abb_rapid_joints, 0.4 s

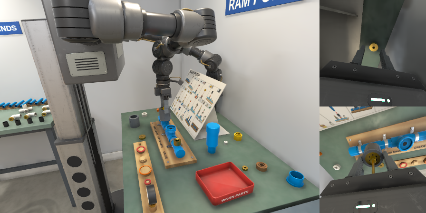R joints 86 -15 -111 109 -72 -10 27, 312 53 138, 0 0 -100, 10 -99 0, 57. L joints 78 9 -126 43 -55 18 49, 637 231 39, -1 0 -100, 100 10 -1, 44. Torso joints 852. Base. Camera 216 -767 491, 8 92 -38, 99 -11 -6
T_ROB_R: MoveAbsJ [85.8,-14.9,-111.4,108.6,-71.9,-10.4,26.7], vmax, fine, tool0;
T_ROB_R: g_MoveTo 56.9;
T_ROB_L: MoveAbsJ [78.0,8.8,-125.5,42.6,-54.6,17.6,48.8], vmax, fine, tool0;
T_ROB_L: g_MoveTo 43.6;
Set_torso [851.7];
Set_base [0.0,0.0,0.0];

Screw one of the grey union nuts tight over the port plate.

T_ROB_R: MoveAbsJ [86.1,-15.0,-111.4,109.0,-71.9,-10.2,76.0], vmax, fine, tool0;
T_ROB_R: g_MoveTo 51.0;
T_ROB_L: MoveAbsJ [78.3,9.1,-125.3,43.4,-54.8,17.3,49.0], vmax, fine, tool0;
Set_torso [849.9];
